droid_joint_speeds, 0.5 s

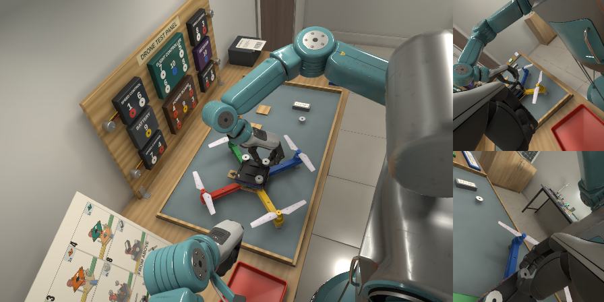R joints 117 15 -107 83 125 -108 -143, 462 -118 101, -1 1 -100, -87 -49 0, 14, tips 14 33 124, 24 61 125, 7 62 125. L joints 136 71 -107 128 124 -61 -33, 396 194 182, 0 0 -100, -8 100 0, 0, tips 21 -44 80, 17 -47 124, 6 -43 74. Torso joints 170. Base. Camera 234 378 778, 38 -54 -75, -88 -47 -11

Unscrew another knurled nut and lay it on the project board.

[0.09, -0.02, -0.04, 0.02, 0.05, -0.02, -0.07, 1.00, 0.000, 0.000, 0.000, 0.000, 0.000, 0.000, -0.001, -0.003, -0.001, 0.00, 0.00, 0.00, 0.00, 0.00, 0.00, 0.00, 1.00, 0.000, 0.000, 0.000, 0.000, 0.000, 0.000, 0.000, 0.000, 0.000, 0.000, 0.000, 0.000, 0.000]
